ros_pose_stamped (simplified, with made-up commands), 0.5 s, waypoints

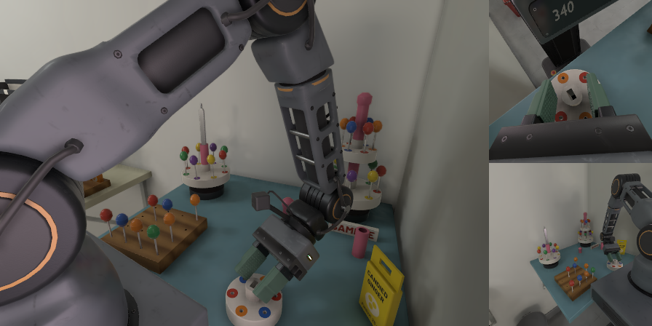R 291 -102 57, -76 34 -56, 40 92 0, 44. Base. Camera 20 -264 385, 78 52 -36, 55 -84 -1
pose: {position: {x: 0.2908, y: -0.1024, z: 0.0567}, orientation: {x: -0.181, y: -0.863, z: -0.098, w: 0.461}}
gripper: {position: 0.0443}
base: {forward: 0.0000, left: 0.0000, turn_left: 0.000}

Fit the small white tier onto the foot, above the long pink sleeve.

pose: {position: {x: 0.2907, y: -0.1022, z: 0.0507}, orientation: {x: -0.181, y: -0.864, z: -0.098, w: 0.460}}
gripper: {position: 0.0163}
